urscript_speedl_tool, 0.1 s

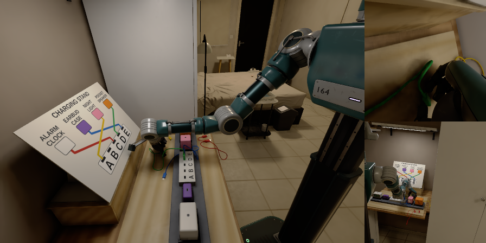R -123 541 644, 42 91 1, -43 20 88, 11, tips 18 29 107, 17 65 108, 6 43 74, -10 40 66, -22 39 59. Base. Camera 556, -2 49 87, 100 5 0

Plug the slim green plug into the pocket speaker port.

speedl(in_tool([0.000, 0.000, 0.000, 0.00, 0.00, 0.00]), a=5)
rq_move(230)
set_thumb([0.000, 0.020, 0.005])
set_index([0.001, -0.018, 0.003])
set_middle([0.000, 0.000, 0.000])
set_ring([0.000, 0.000, 0.000])
set_little([0.000, 0.000, 0.000])
set_base([0.000, 0.000, 0.00])
